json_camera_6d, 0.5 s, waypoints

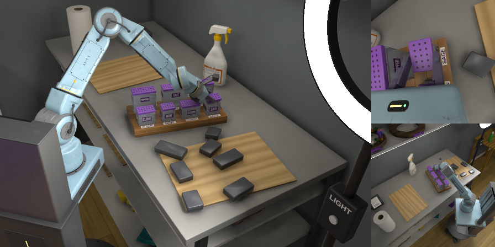R 110 -100 1537, 69 37 62, 29 64 -71, 45. Base. Camera 936, 3 -81 -59
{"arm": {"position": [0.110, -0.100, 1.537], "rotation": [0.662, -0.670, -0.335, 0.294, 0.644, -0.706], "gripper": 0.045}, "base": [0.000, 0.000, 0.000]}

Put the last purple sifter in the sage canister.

{"arm": {"position": [0.107, -0.094, 1.538], "rotation": [0.680, -0.678, -0.279, 0.295, 0.602, -0.742], "gripper": 0.036}, "base": [0.000, 0.000, 0.000]}
